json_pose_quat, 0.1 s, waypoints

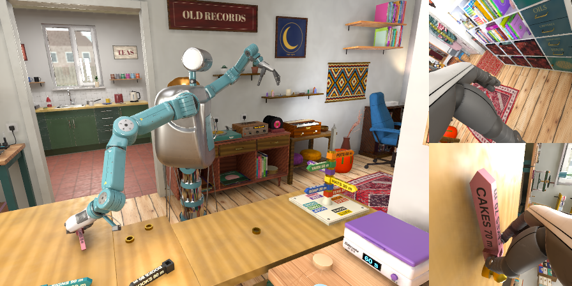R -286 -636 27, -47 57 -67, -77 -64 0, 10, tips 15 28 124, 15 64 125, 7 44 69. L 468 229 495, 0 0 -100, -100 0 0, 96, tips 15 12 123, 21 -106 124, 4 -106 125. Base. Camera 317 -1387 559, -12 96 -26, 99 11 -3
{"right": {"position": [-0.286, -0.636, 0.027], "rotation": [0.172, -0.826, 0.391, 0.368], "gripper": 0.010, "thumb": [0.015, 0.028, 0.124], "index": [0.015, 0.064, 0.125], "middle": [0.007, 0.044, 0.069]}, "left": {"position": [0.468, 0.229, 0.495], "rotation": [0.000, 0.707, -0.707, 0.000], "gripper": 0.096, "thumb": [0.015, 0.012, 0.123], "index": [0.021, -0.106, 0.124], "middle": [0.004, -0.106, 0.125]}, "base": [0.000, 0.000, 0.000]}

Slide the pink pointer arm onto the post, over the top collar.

{"right": {"position": [-0.281, -0.636, 0.058], "rotation": [0.173, -0.827, 0.392, 0.364], "gripper": 0.000, "thumb": [0.017, 0.047, 0.118], "index": [0.018, 0.045, 0.119], "middle": [0.007, 0.044, 0.066]}}
